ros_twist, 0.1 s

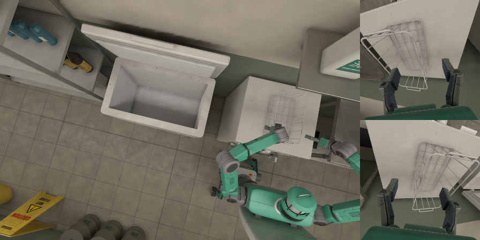R 508 -143 916, 26 22 -94, -1 97 23, 89. L 511 115 915, 28 -25 -93, -1 97 -26, 90. Base. Camera 295 690 2174, 10 4 -99, 24 -97 -2

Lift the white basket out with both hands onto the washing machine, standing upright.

right_twist: {linear: {x: -0.130, y: -0.055, z: 0.102}, angular: {x: 0.40, y: -0.22, z: -0.04}}
right_gripper: {position: 0.116}
left_twist: {linear: {x: -0.133, y: 0.050, z: 0.097}, angular: {x: -0.32, y: -0.21, z: 0.12}}
left_gripper: {position: 0.116}
cmd_vel: {linear: {x: 0.000, y: 0.000}, angular: {z: 0.00}}
